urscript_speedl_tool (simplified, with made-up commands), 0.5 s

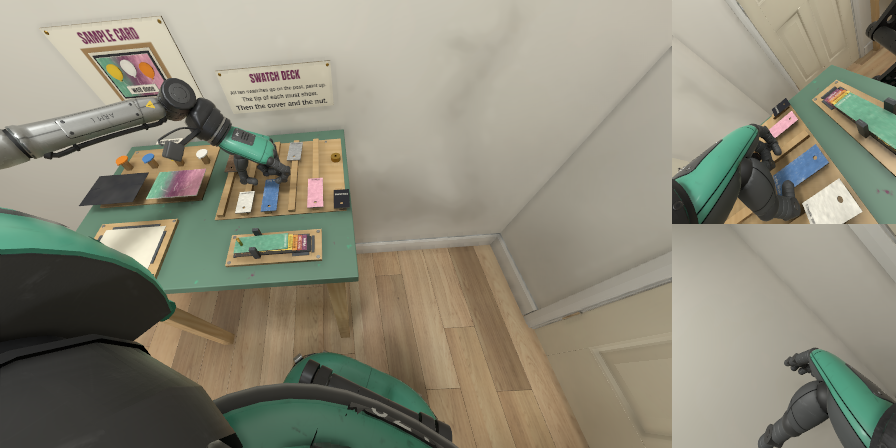R 285 -11 270, -48 4 88, 87 -11 48, 96, tips 15 -12 123, 21 106 124, 4 106 125, -13 107 122, -28 104 102. L -183 401 393, 0 100 0, -100 0 0, 24, tips 16 -20 107, 16 -74 107, 6 -44 74, -10 -40 66, -22 -40 59. Base. Head 23 47. Camera 1244, -5 82 56, 100 6 0

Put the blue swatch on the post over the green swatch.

right: speedl(in_tool([0.000, 0.000, 0.000, 0.00, 0.00, 0.00]), a=5)
right: rq_move(0)
right: set_thumb([0.000, 0.000, 0.000])
right: set_index([0.000, 0.000, 0.000])
right: set_middle([0.000, 0.000, 0.000])
right: set_ring([0.000, 0.000, 0.000])
right: set_little([0.000, 0.000, 0.000])
left: speedl(in_tool([-0.008, 0.000, 0.027, -0.01, 0.00, -0.04]), a=5)
left: rq_move(190)
left: set_thumb([0.000, 0.000, 0.000])
left: set_index([0.000, 0.000, 0.000])
left: set_middle([0.000, 0.000, 0.000])
left: set_ring([0.000, 0.000, 0.000])
left: set_little([0.000, 0.000, 0.000])
set_base([0.000, 0.000, 0.000])
set_head([0.00, 0.00])
